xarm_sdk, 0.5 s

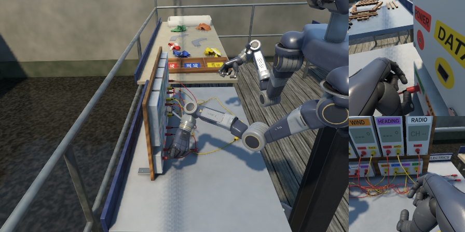R 302 -457 243, 23 57 -79, 94 -34 3, 15, tips 17 26 106, 17 68 108, 6 43 74, -10 40 66, -22 39 60. L 618 30 85, 52 7 -85, 6 -100 -4, 7, tips 15 -32 107, 18 -63 109, 6 -45 63, -10 -43 56, -22 -41 51. Base. Camera 533 859 809, 5 -85 -53, -100 -4 -3
right.set_servo_cartesian([301.7, -456.7, 243.1, 177.6, -37.9, 71.5])
right.set_gripper_position(129)
right.move_thumb(17.3, 26.0, 106.1)
right.move_index(17.1, 67.8, 107.7)
right.move_middle(6.0, 43.3, 74.1)
right.move_ring(-10.1, 40.2, 65.6)
right.move_little(-21.8, 38.6, 59.6)
left.set_servo_cartesian([617.8, 30.4, 85.4, -177.2, -31.8, 2.2])
left.set_gripper_position(62)
left.move_thumb(15.1, -31.9, 106.6)
left.move_index(17.9, -62.8, 108.7)
left.move_middle(6.4, -44.9, 63.2)
left.move_ring(-10.0, -42.8, 56.1)
left.move_little(-21.7, -41.4, 51.0)
base.move(0.0, 0.0, 0.0)

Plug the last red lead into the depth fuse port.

right.set_servo_cartesian([300.5, -456.4, 243.6, 177.6, -37.9, 71.5])
right.move_thumb(17.3, 25.8, 107.0)
right.move_index(16.8, 67.7, 107.9)
right.move_middle(5.7, 43.4, 74.2)
right.move_ring(-10.1, 40.1, 65.7)
right.move_little(-21.2, 39.2, 58.9)
left.set_servo_cartesian([544.4, 14.3, 121.7, -177.4, -31.8, -9.4])
left.set_gripper_position(106)
left.move_thumb(17.3, -27.8, 106.6)
left.move_index(17.4, -66.1, 108.2)
left.move_middle(6.4, -43.0, 74.2)
left.move_ring(-9.9, -40.4, 63.8)
left.move_little(-20.8, -39.2, 57.3)
base.move(-0.4, 0.1, 0.0)
